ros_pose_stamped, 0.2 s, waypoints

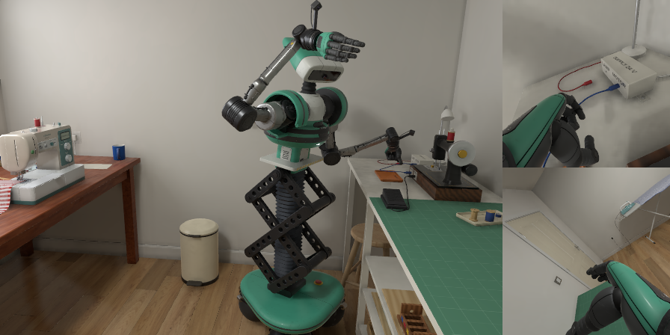R 425 -420 621, 94 27 -20, 26 -96 -9, 96, tips 15 -12 123, 21 106 124, 4 106 125, -13 107 122, -28 104 102. L 297 623 47, 30 18 -94, 51 -86 0, 18, tips 17 -24 107, 17 -70 108, 7 -43 74, -10 -39 65, -21 -39 59. Base. Camera 885 -1579 555, -57 78 -25, 81 59 1
right_pose: {position: {x: 0.4249, y: -0.4203, z: 0.6213}, orientation: {x: -0.770, y: -0.072, z: -0.623, w: 0.117}}
right_gripper: {position: 0.0960}
right_thumb: {thumb_x: 0.0150, thumb_y: -0.0120, thumb_z: 0.1231}
right_index: {index_x: 0.0211, index_y: 0.1056, index_z: 0.1242}
right_middle: {middle_x: 0.0040, middle_y: 0.1063, middle_z: 0.1253}
right_ring: {ring_x: -0.0125, ring_y: 0.1067, ring_z: 0.1216}
right_little: {little_x: -0.0281, little_y: 0.1044, little_z: 0.1022}
left_pose: {position: {x: 0.2973, y: 0.6234, z: 0.0470}, orientation: {x: -0.949, y: -0.261, z: -0.170, w: 0.046}}
left_gripper: {position: 0.0180}
left_thumb: {thumb_x: 0.0174, thumb_y: -0.0237, thumb_z: 0.1067}
left_index: {index_x: 0.0171, index_y: -0.0701, index_z: 0.1075}
left_middle: {middle_x: 0.0066, middle_y: -0.0432, middle_z: 0.0738}
left_ring: {ring_x: -0.0096, ring_y: -0.0393, ring_z: 0.0648}
left_little: {little_x: -0.0212, little_y: -0.0388, little_z: 0.0589}
base: {forward: 0.0000, left: 0.0000, turn_left: 0.000}

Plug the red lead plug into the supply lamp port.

right_pose: {position: {x: 0.4253, y: -0.4204, z: 0.6209}, orientation: {x: -0.770, y: -0.071, z: -0.623, w: 0.117}}
left_pose: {position: {x: 0.2778, y: 0.6845, z: 0.0458}, orientation: {x: -0.949, y: -0.253, z: -0.178, w: 0.050}}
left_thumb: {thumb_x: 0.0174, thumb_y: -0.0231, thumb_z: 0.1063}
left_index: {index_x: 0.0172, index_y: -0.0706, index_z: 0.1071}
left_middle: {middle_x: 0.0066, middle_y: -0.0435, middle_z: 0.0731}
left_ring: {ring_x: -0.0096, ring_y: -0.0399, ring_z: 0.0659}
left_little: {little_x: -0.0214, little_y: -0.0391, little_z: 0.0595}
